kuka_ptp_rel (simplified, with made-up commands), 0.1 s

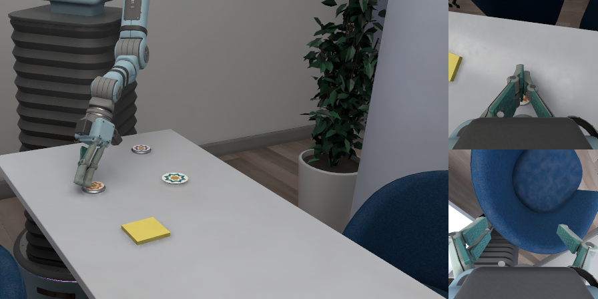R joints 62 0 32 0 -94 0, 552 -212 901, 0 0 -100, 0 -100 0, 120. L joints 24 6 62 10 -49 -33, 558 250 772, 60 -3 -80, -39 -88 -26, 0. Torso joints 388. Camera 1648 745 1323, -92 -13 -36, -17 98 7

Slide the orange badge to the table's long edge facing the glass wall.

R: PTP_REL {A1 0.18, A2 -0.06, A3 -0.39, A4 -0.06, A5 0.19, A6 0.05}
L: PTP_REL {A1 -0.45, A2 0.21, A3 -0.03, A4 0.37, A5 0.43, A6 -0.19}
